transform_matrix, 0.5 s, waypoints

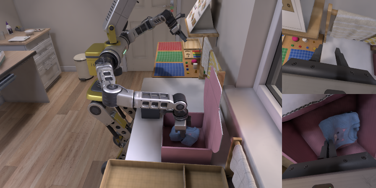R 484 -451 84, 13 10 -99, 7 99 11, 4. L 492 238 326, 64 0 -76, -1 -100 0, 42. Base. Camera 442 -1194 810, -17 82 -55, 99 16 -6
right matrix: -0.989 0.072 0.127 0.484 0.085 0.992 0.095 -0.451 -0.119 0.105 -0.987 0.084; gripper: 0.004
left matrix: 0.765 -0.012 0.644 0.492 -0.012 -1.000 -0.004 0.238 0.644 -0.005 -0.765 0.326; gripper: 0.042
base: 0.000 0.000 0.000

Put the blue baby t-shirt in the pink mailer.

right matrix: -0.989 0.076 0.128 0.485 0.088 0.992 0.092 -0.474 -0.121 0.102 -0.987 0.066; gripper: 0.000
left matrix: 0.765 -0.012 0.644 0.492 -0.012 -1.000 -0.004 0.238 0.644 -0.005 -0.765 0.325
base: 0.001 0.000 0.000
